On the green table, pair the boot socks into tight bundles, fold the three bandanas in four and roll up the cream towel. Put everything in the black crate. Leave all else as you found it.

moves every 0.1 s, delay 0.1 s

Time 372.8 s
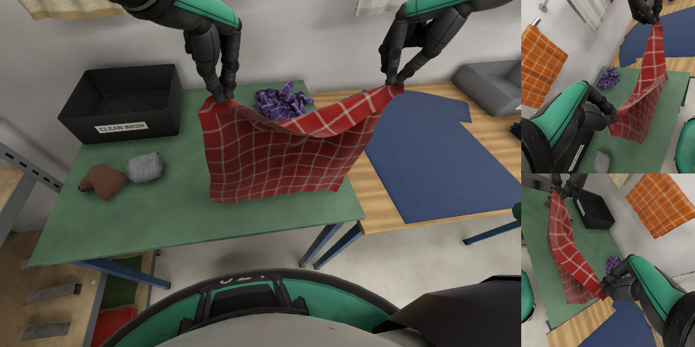C556 R553544329500600500427500568000t515541625i524549625m506553626r490543557l479541552e626523256 L487544319500600500451500413000t515464626i523451625m506450626r490457556l478458551e395522278 E491554

hold
R502500505 L500502505
R505501512 L500505511
R507504520500501500500 L500509518499500500500
R507507525 L500513523
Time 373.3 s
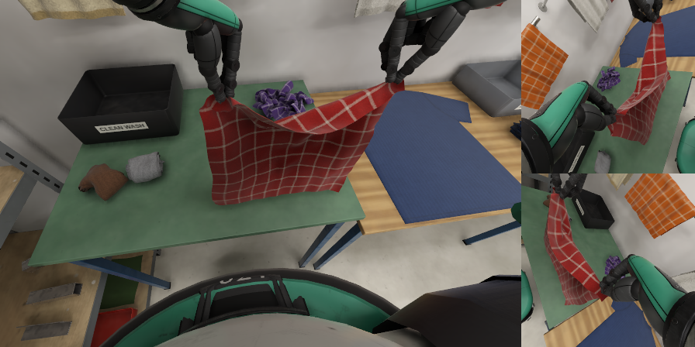C555 R554544332500600500427500568000t515541625i524549625m506553626r490543557l479541552e626524257 L487545321500600501451500413000t515464626i523451625m506450626r490457556l478458551e395522279 E491554

R504510527 L499517527
R500514528 L497519528
R497519526 L496521526
R495523524 L495521524
R496524523e494508515 L495523523
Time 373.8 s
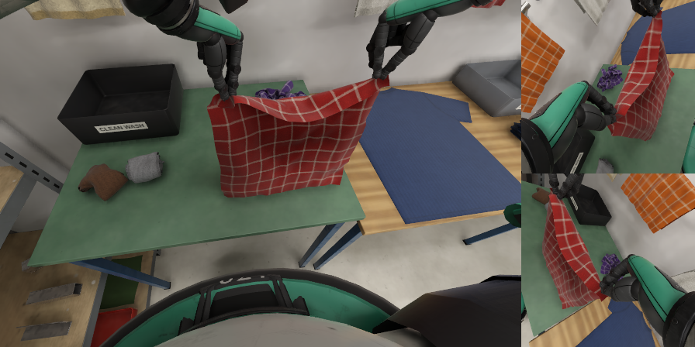C556 R555551345500600499427500569000t515541625i524549625m506553626r490543557l479541552e624530267 L486554334500600499451499413000t515464626i523451625m506450626r490457556l478458551e397527281 E491554

R496524524 L496523524
R497524524 L496524524
R496526523501500500500 L496525523
R497526522 L497526522e505509503
R497525522 L497526522e505507503
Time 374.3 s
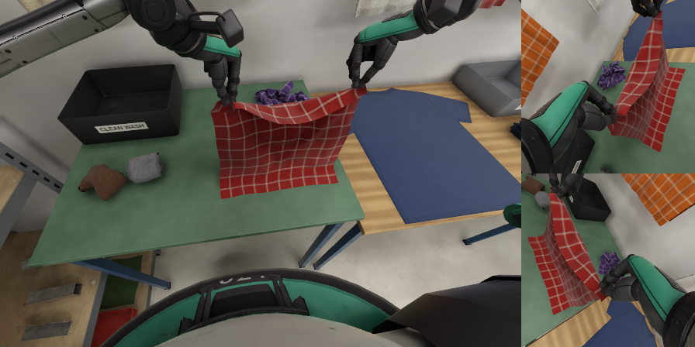C556 R553564357500600500427500569000t515541625i524549625m506553626r490543557l479541552e620535275 L484567346500600499451499413000t515464626i523451625m506450626r490457556l478458551e399533282 E491554

R497525522 L496525522
R496526522 L496526522
R496526522 L497526522
R497526522 L496526522
R497526521 L496526521
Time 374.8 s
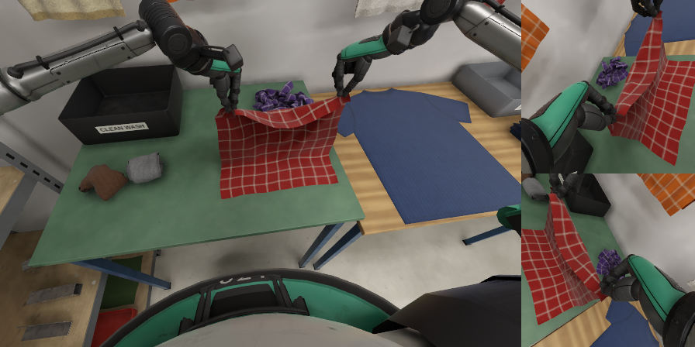C555 R551578368500600500427500569000t515541625i524549625m506553626r490543557l479541552e615541282 L482581358500600499451499413000t515464626i523451625m506450626r490457556l478458551e402538284 E491554

R497525521 L497525521
R497523519 L497523519
R498520517 L497520517
R498515513 L498516513
R499511509 L499511509
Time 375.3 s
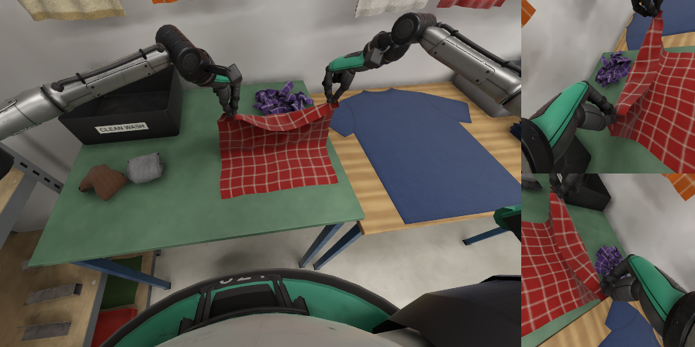C555 R550590378500600500427500569000t515541625i524549625m506553626r490543557l479541552e608547288 L481593367500600499451499413000t515464626i523451625m506450626r490457556l478458551e407543286 E491554

L499505504
hold
R499499499
hold
hold
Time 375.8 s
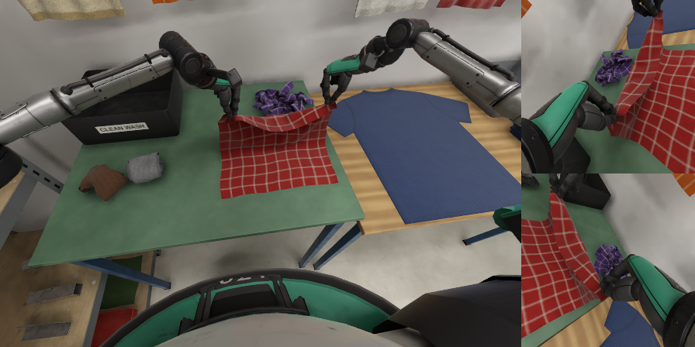C555 R549592380500600500427500569000t515541625i524549625m506553626r490543557l479541552e606549290 L480595369500600500451500413000t515464626i523451625m506450626r490457556l478458551e409545287 E491554

hold
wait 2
R501502495 L500502495
R502506489500500499500 L501505490
R502510483 L501508484
R503512478 L502511480e490502493
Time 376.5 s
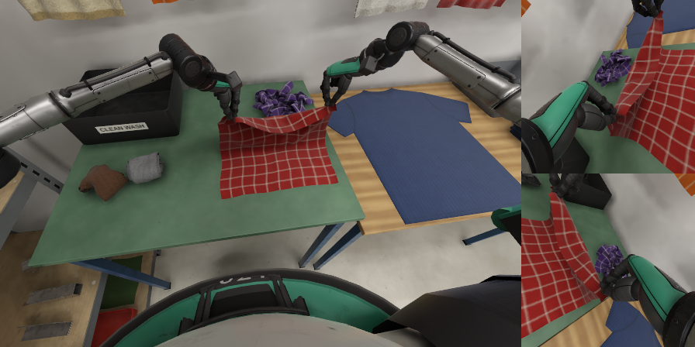C556 R550593378500600500428500569000t515541625i524549625m506553626r490543557l479541552e608549288 L480596367500600500451500413000t515464626i523451625m506450626r490457556l478458551e408545286 E491554

R503515475 L501514477
R503517474 L502515476
R503519474 L501517475
R503520474 L501518476
R503520474 L501519476
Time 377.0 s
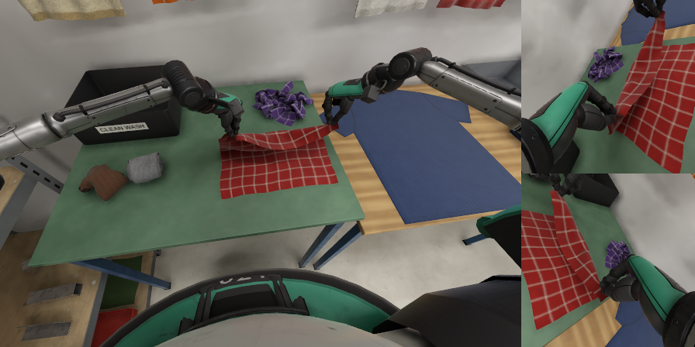C555 R551601366501600501428500569000t515541625i524549625m506553626r490543557l479541552e615548280 L481603356500600500451500413000t515464626i523451625m506450626r490457556l478458551e402548282 E491554

R502521474499499500500 L502520476
R502522476 L502521477
R502523477 L501522478
R502524479 L501524479
R502526480 L501525481
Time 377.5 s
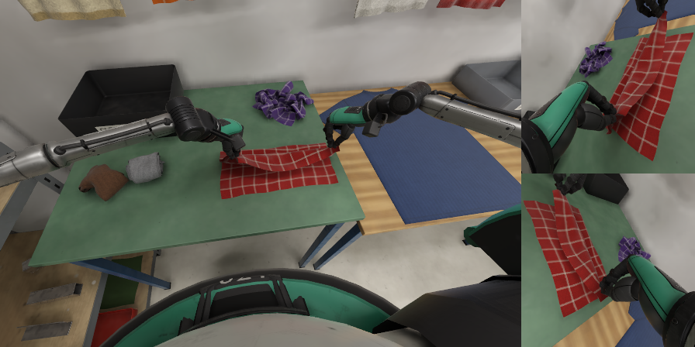C555 R553612353501600500427501568000t515541625i524549625m506553626r490543557l479541552e619545272 L482613345500600500451500413000t515464626i523451625m506450626r490457556l478458551e399553277 E491554

R501528484 L501526485e499509494
R502529489 L501526489e501509496
R501528495 L500526495e502509497
R500525499 L500524499
R499519502 L499518502
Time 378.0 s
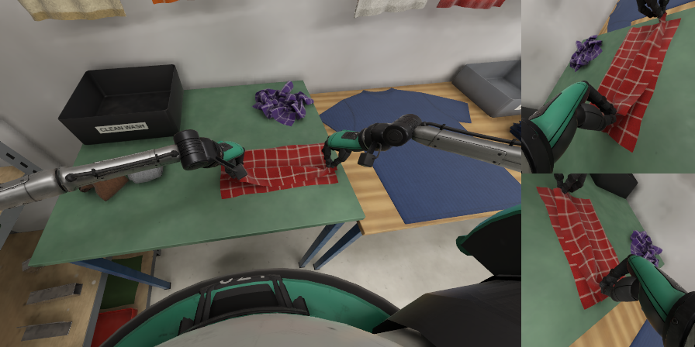C555 R553626346501600500427501568000t515541625i524549625m506553626r490543557l479541552e620547269 L482626338500600500451500413000t515464626i523451625m506450626r490457556l478458551e399558274 E491554

R500513502 L500512501
R500506502 L500506501
hold
R500500500
hold
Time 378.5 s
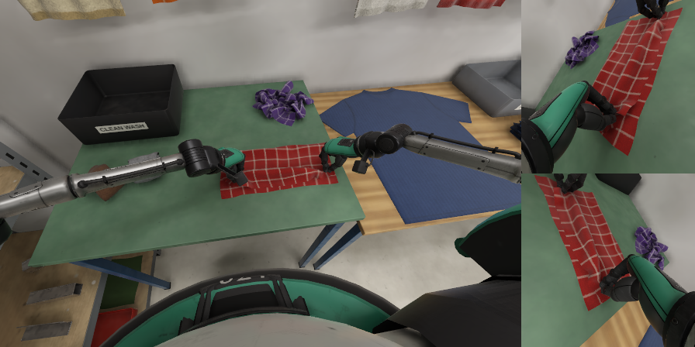C555 R553632347500600500427501568000t515541625i524549625m506553626r490543557l479541552e619550270 L482632338500600500451500413000t515464626i523451625m506450626r490457556l478458551e400561273 E491554

hold
R497500499501499500500 L496500499
R494500498501498501500 L493500498500501501500
R493501497 L492501497500502501500
R494502497500498501500 L493502498500504500500
R496504498 L496504499500504500500
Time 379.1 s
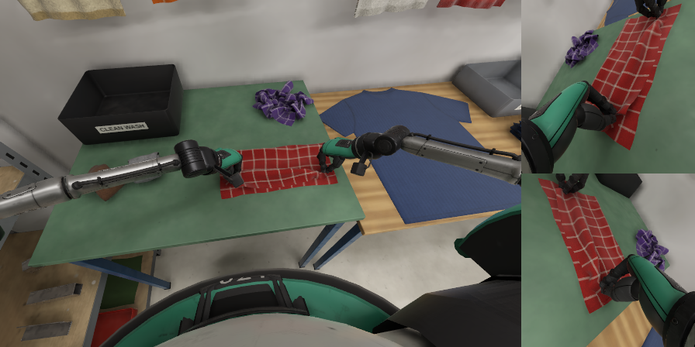C555 R551632346500600501426499567000t515541625i524549625m506553626r490543557l479541552e618551270 L480632337499600500449499414000t515464626i523451625m506450626r490457556l478458551e399560272 E491554

R498506499 L497506500500504500500
hold
R500502500
L500500500
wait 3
L500501500
R500501500
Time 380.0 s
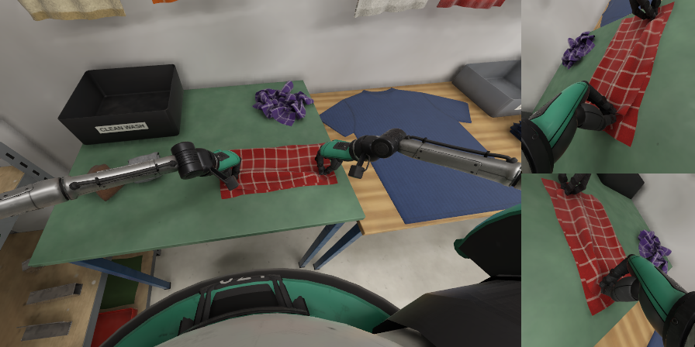C555 R550634346499600501425499566000t515541625i524549625m506553626r490543557l479541552e618552271 L479634337500600500445500416000t515464626i523451625m506450626r490457556l478458551e398560272 E491554

L500501499
L500501499
L500502500
hold
hold
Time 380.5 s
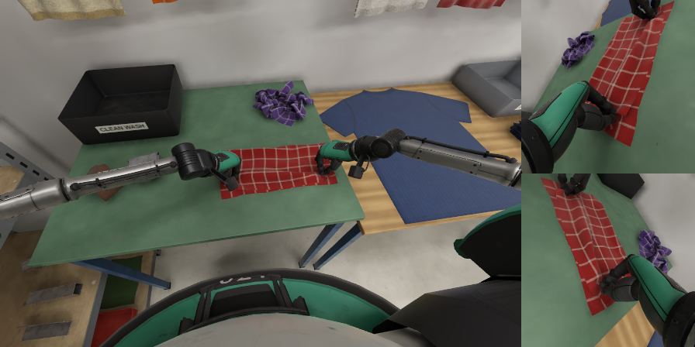C555 R550634346499600501425499566000t515541625i524549625m506553626r490543557l479541552e618552271 L479635337500600500445500416000t515464626i523451625m506450626r490457556l478458551e398560272 E491554

hold
Rt501508497i499498499m500497498r500500501l500500501 Lt501489496i500502499m499505497r500500501l500500501
Rt500498499i501506501m500504499r500498503l501499503 Lt500498498i502490502m500495499r500500503l501502502
Rt500488500i501514502m500512500r500499503l500499503 Lt500508499i501484501m500484499r500502508l501501504
Rt500484500i502518501m500514500r500498506l501498506 Lt500512499i501484500m500481499r500501506l500502504
Rt500486500i500518500m500511500r500499505 Li500482499m500485500l500501503
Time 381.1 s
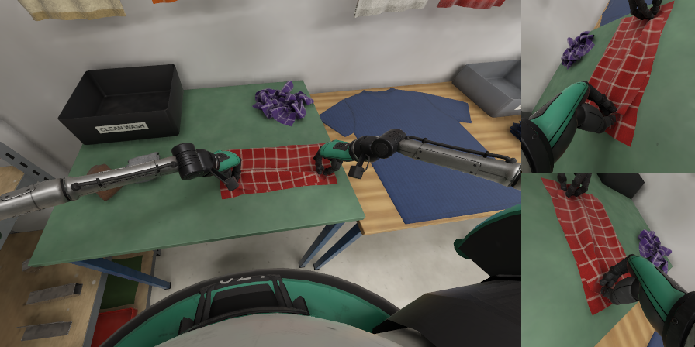C555 R550634346499600501425499566008t515536625i524557626m507560625r490541560l479540555e618552271 L479635337500600500445500416009t515466624i524444626m506441625r490459561l479459554e398560272 E491554

Ri499508499r500499505l500499504 Li499485498m500493500r500500502
R500500500r500500502 Li499488498r500500502l500500502
Rr500500501 Lt500502500i499493499
Li500502501r500500502
Lt500496500i501500502m500501500r500501501l501501502
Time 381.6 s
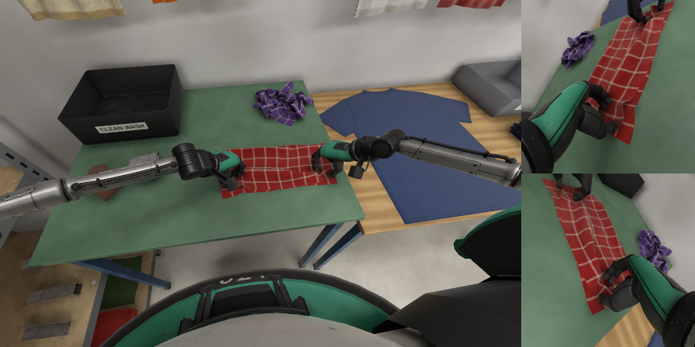C555 R550634346499600501425499566028t515525624i524569626m507568625r490540566l479539560e618552271 L479635337499600500446500416033t515475624i523425624m506431625r490459565l478460557e398560272 E491554

R500500500 L500501500t501491499i500502501m500503499r500500499l501500500
R500501500 Lt501490499i500501500m500504499r500500497l501499498
Li500502499l501499497
R500501500 Li500502500m500502500r500500497
R500501500 L500501499t499500500i500501500r500500497l500500498
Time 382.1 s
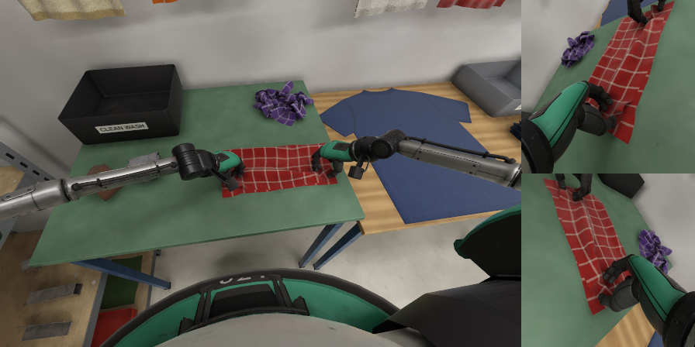C555 R550635346499600501425499566028t515525624i524569626m507568625r490540566l479539560e618552271 L479635338500600500445500416020t516466623i523428625m506434624r490459563l479460556e398560272 E491554

R501501499 L499501498t499502500
R502501498 L498501497
R503501498 L498501497t500502501m500499501l500500501
R503501498 L498501497t500502501i500500501r500500501
R503501498 L498502497r500500502l500500502
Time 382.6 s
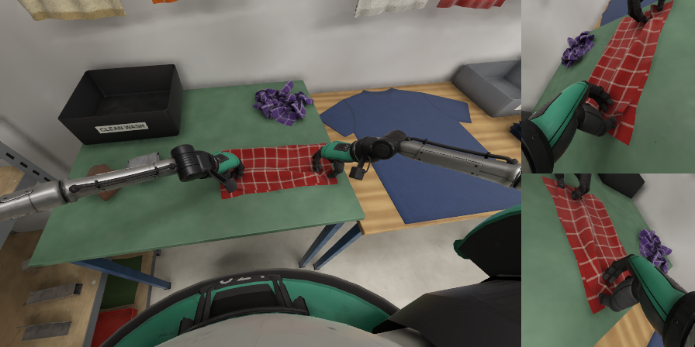C555 R551635346499600501425499566027t515526624i524569626m507568625r490540566l479539560e618552271 L479635337500600500445500416022t515468624i523428625m506434625r490459560l479460555e398560271 E491554

R502501497 L498502497l500501502
R502501498 L498502497i500501500m500501500r500500502
R502501498 L498502497l501500502
R503501498t500498500 L497501497
R503501498t500498501 L497501497r500500501
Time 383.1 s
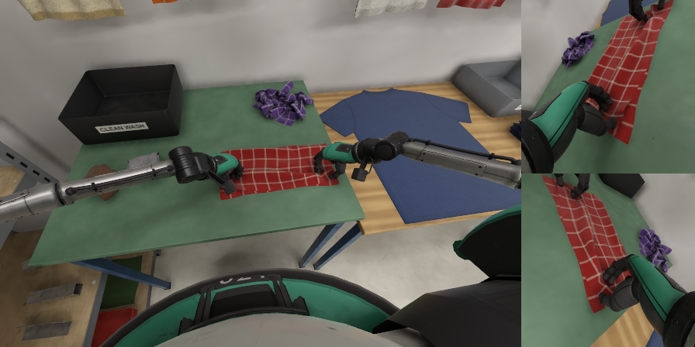C555 R552635345499600501425499566027t515526624i524569626m507568625r490540566l479539560e619551270 L478635335500600500445500416023t515469624i523427626m506435625r490459563l479461558e397560270 E491554

R502501498t500497501 L498501497
R502501498
hold
R501502499 L499501500
Rt499496500
hold
R500501499 L499500500
R500495499 L499495500
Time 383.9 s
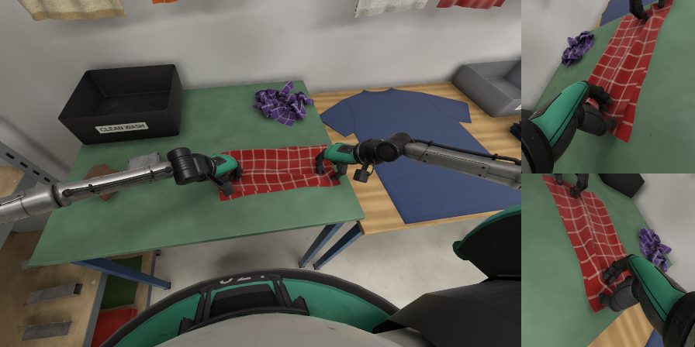C555 R553635344499600501425499566027t515526624i524569626m507568625r490540566l479539560e619550269 L477635334500600500445500416023t515469624i523427626m506435625r491459564l479460558e396560269 E491554

R501487499t500496501 L499487500r500500501
R500477501t500499500 L498476500t500506500i500504499m500496500r499500502l500501501
R499473501500499500500t500502500 L494471499501499500500t500507500i500503499
R498474503500496500500 L485469499502496499500i500502500r500500501
R497477505500494499500 L476472498502493499500
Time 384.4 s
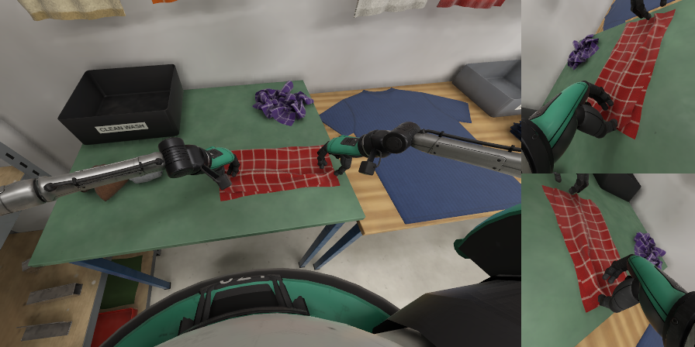C555 R553626344499600501424499565030t515524624i524569626m507568625r490540566l479539560e621547268 L475625334500600501446501416028t515474624i523431625m506432625r490460566l479461559e393557269 E491554

R496481507499492499500t500501500 L470476498502491498500
R495484507499492500500 L467479497503491498500
R496485507499492500500 L465483497504490498500
R495485508500492500500 L464485496504490498500e481485473
R495485509500491500500 L463488496504490498500
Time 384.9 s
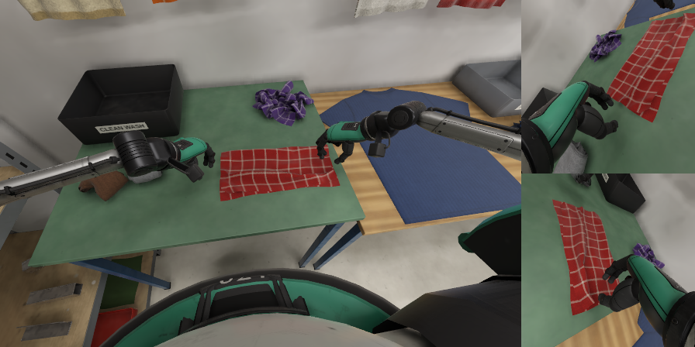C555 R551617347500600500416500555028t515525624i524569626m507568625r490540566l479539560e620546270 L460614333503600507461507408030t515476624i523431625m506431625r490460566l479461559e383551257 E491554

R494485509500492500500 L462489496505490498500
R493485510500492500500 L462492495505489499500
R493486510500493500500 L462493494505489499500
R492487511500493500500 L462494495505489499500
R492489511500493500500 L462495495506490499500
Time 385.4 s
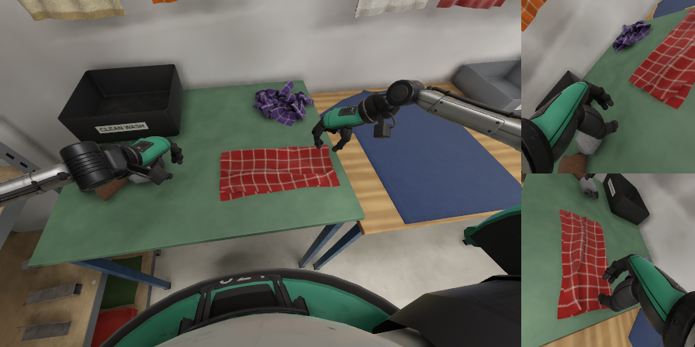C555 R548610352500600500409500542028t515525624i524569626m507568625r490540566l479539560e617548275 L441610331503599516479516404030t515476624i523431625m506431625r490460566l479461559e376544242 E491554

R492491510500494500500 L466496495506491499500
R493493509500495500500 L470497495505492499500
R495494507500496500500 L477499496504493500500
R497496505 L484500497503495500500
R498498503500499500500 L492500499
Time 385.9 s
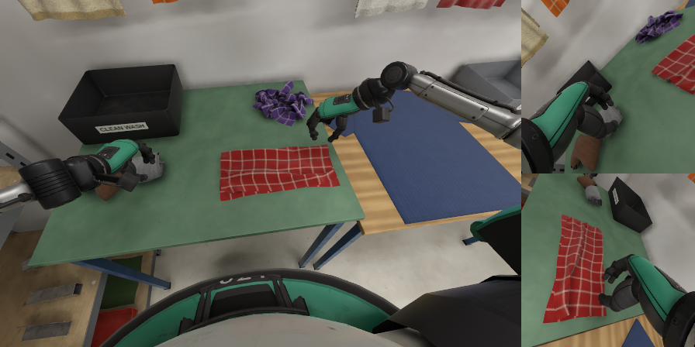C555 R544606357500600500406500534028t515525624i524569626m507568625r490540566l479539560e613551281 L425608329502597525493525403030t515476624i523431625m506431625r490460566l479461559e373539230 E491554

hold
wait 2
Lt500501500i500498500m500499500
Lt500508502i500489502m500494501r500501504l500500501
Lt500521502i499480502m499486502r499498527l502504512
Lt500527500i498470499m498474501r496473551l499490538
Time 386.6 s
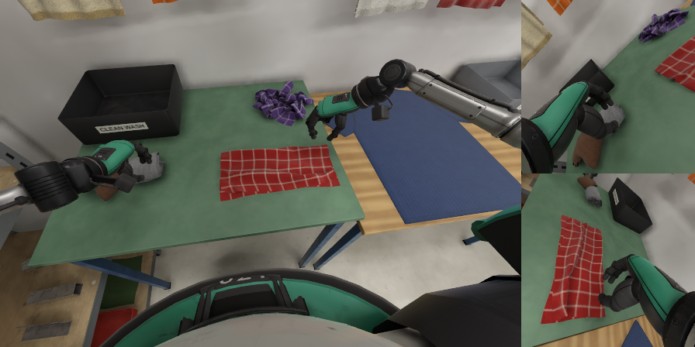C555 R544606357500600500406500533028t515525624i524569626m507568625r490540566l479539560e612552281 L424608329501597526494526404034t515478625i523427626m506429625r490460567l479461559e373538229 E491554

Lt501526498i498474497m498471499r495440549l494458547
Lt500517497m499478498r497442527l491437530
Lt500509497m499488498r501464505l494449506
Lt500504499r502486498l499475495
Lr501491499l501491496
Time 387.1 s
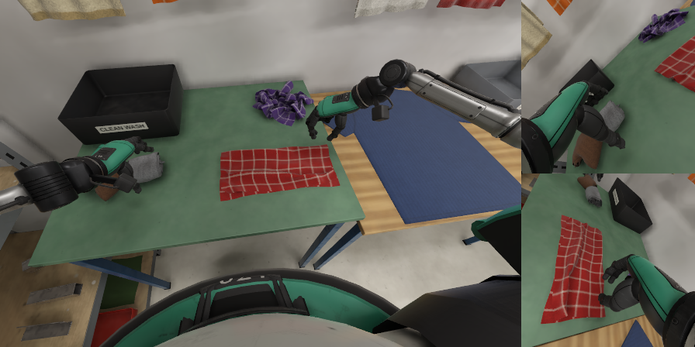C555 R544606357500600500406500533028t515525624i524569626m507568625r490540566l479539560e612552281 L424608329501597526494526404096t515510623i521396625m504395625r486402623l472407607e373538229 E491554

Lt500496501i500501500m500502500r500499499l500502501
L497501502501498500500t500487502i500507501m500508501r500507500l500507503
L495502505502496500500t500484501i500511500m500513500r500511500
L491505508504493500500t500487500i500507499m500512500r500511500l500506503
L488507511505490500500t500492500i500504498m500511500r500511500l500506502
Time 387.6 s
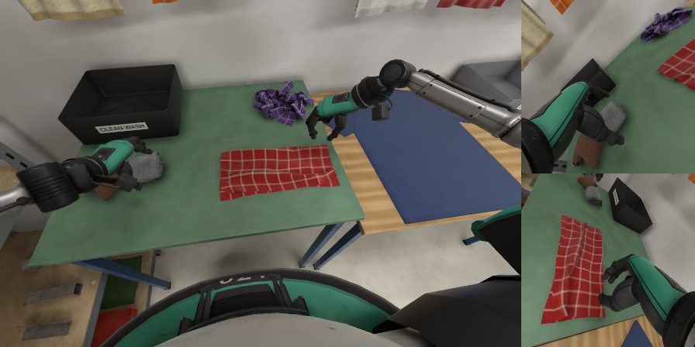C555 R544606357500600500406500533028t515525624i524569626m507568625r490540566l479539560e612551281 L423609330501596527496527404083t515501625i521405627m504401626r487402622l472406607e373539230 E491554

L486510512506488501500i500501499m500505500r500504500
L486513513506488501500i500505500m500505500r500504500
L488516513505488501500t500497500i500501500m501500500
L489518512504488500500t500493500i500502501m500501500
L491520510503489500500t500500499i500502500m500501500
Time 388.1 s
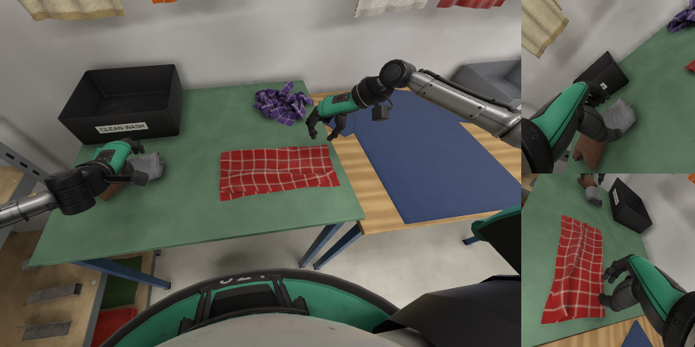C555 R544606357500600500406500533028t515525624i524569626m507568625r490540566l479539560e612551281 L416614336494593535514535408066t515493625i521411625m504412625r488413622l472412609e374545234 E491554

L492521509502491500500t500498500i500504500m500502500e506513514
L494521507501493501500t500504500i500502500
L496519506501494501500
L498516503500496500500
L499511502500498500500
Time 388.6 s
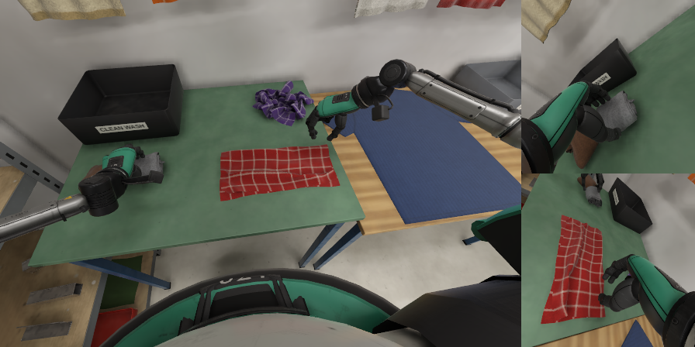C555 R544606357500600500406500533028t515525624i524569626m507568625r490540566l479539560e612551281 L413625341488592537528538412063t515492625i521414626m504414625r488413622l472412609e377552240 E491554

L500506500500499500500
hold
L500500500
hold
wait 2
L500502500
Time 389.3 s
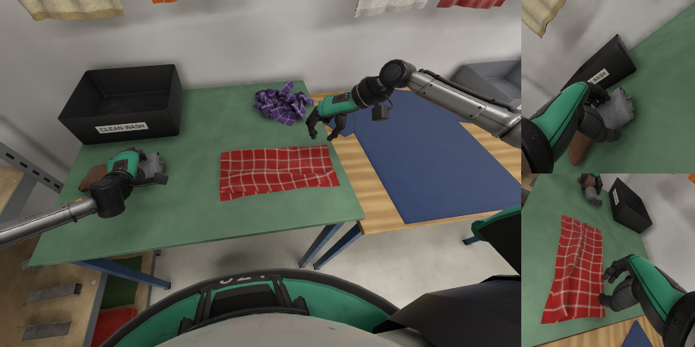C555 R544606357500600500406500533028t515525624i524569626m507568625r490540566l479539560e612552281 L412628341488592536530538413064t515493625i521414626m504414625r488413622l472412609e378554241 E491554

L500505500
L500508500
L501508500
hold
hold
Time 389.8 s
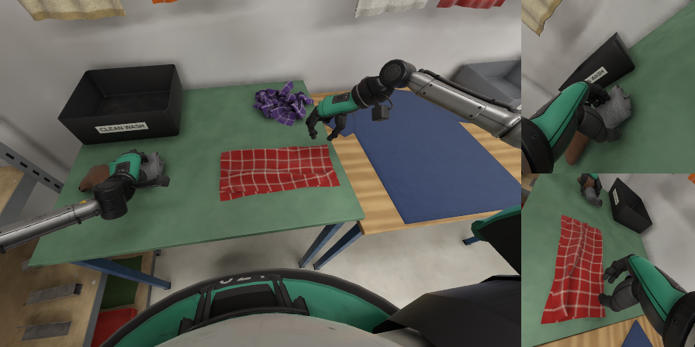C555 R544606357500600500406500533028t515525624i524569626m507568625r490540566l479539560e612551281 L413631341488592536530538413064t515493625i521414626m504414625r488413622l472412609e379556242 E491554

hold
L499500500500500501500t500498500m500503500r500502500l500504500
L498501501501500501500t500496500i500503500m500505500r500505500l500506500
L499501501502500501500t500496500m500505500l500505500
L499501502503500501500t500496500m500505500r500505500l500505500
L499500502503500501500t500496500i500504500m500505500r500505500l500506500
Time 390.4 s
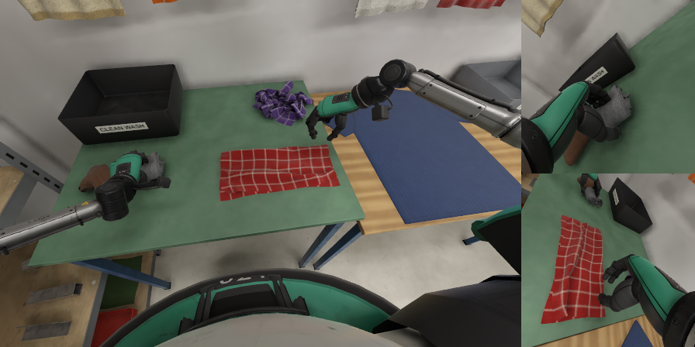C555 R544606357500600500406500533028t515525624i524569626m507568625r490540566l479539560e612551281 L412631342487592538529540413057t515489625i521416626m504418625r488418622l472418609e379556242 E491554

L499501502503500501500t500496500m500505500r500505500
L499501502505500502500t500496500i500504500m500505500r500505500l500505500
L499501502506500502500t500496500i500505500m500505500r500505500l500505500
L500500502507500503500t500496500i500506500m500505500r500506500l500505500
L500500502508500503500t500496500i500506500m500505500r500506500l500505500
